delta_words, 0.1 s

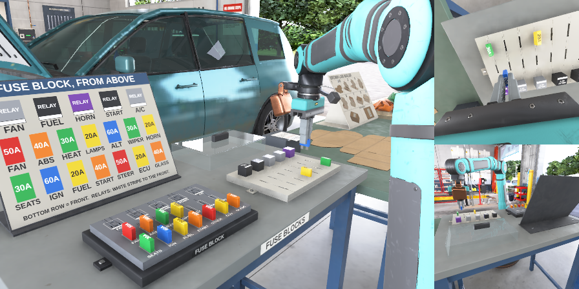R 259 263 957, 0 100 0, -68 0 -73, 8. Camera 354, 0 28 96, 100 -1 0

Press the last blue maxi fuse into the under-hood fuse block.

R left 50 up 12 near 54 tipaway 0 close 8
